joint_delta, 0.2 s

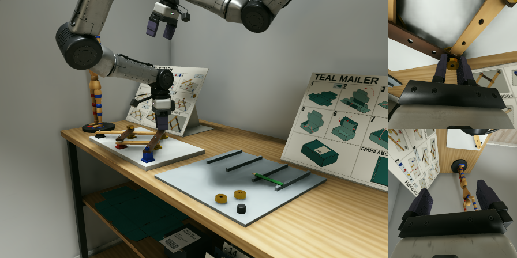R joints 54 -17 -57 73 39 -90 10, 494 237 396, 15 35 -93, -85 53 6, 94. L joints 17 35 -54 90 36 -74 -31, 390 233 65, 0 0 -100, 96 27 0, 24. Torso joints 542. Camera -702 146 336, 97 -3 -25, -3 -100 -1

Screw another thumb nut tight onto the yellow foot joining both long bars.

L548525420498535533244476
